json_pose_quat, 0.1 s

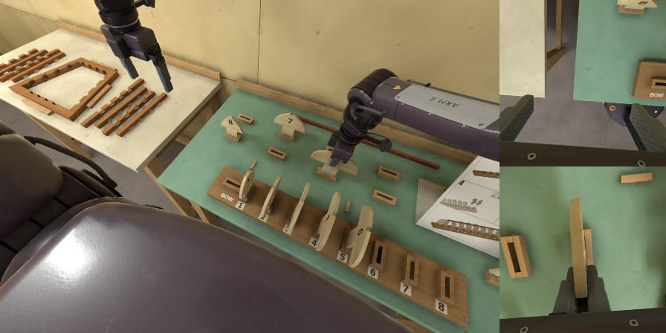R 575 -38 96, 0 0 -100, -100 -1 0, 9. L 407 485 331, 0 0 -100, 0 -100 0, 110. Base. Head 28 57. Camera 118 36 646, 47 25 -85, 47 -88 0
{"right": {"position": [0.575, -0.038, 0.096], "rotation": [0.000, 0.709, -0.705, 0.003], "gripper": 0.009}, "left": {"position": [0.407, 0.485, 0.331], "rotation": [0.001, 1.000, 0.000, -0.001], "gripper": 0.110}, "base": [0.000, 0.000, 0.000], "head": [0.491, 1.003]}

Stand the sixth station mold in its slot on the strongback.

{"right": {"position": [0.572, -0.040, 0.131], "rotation": [0.001, 0.719, -0.695, 0.003], "gripper": 0.000}}
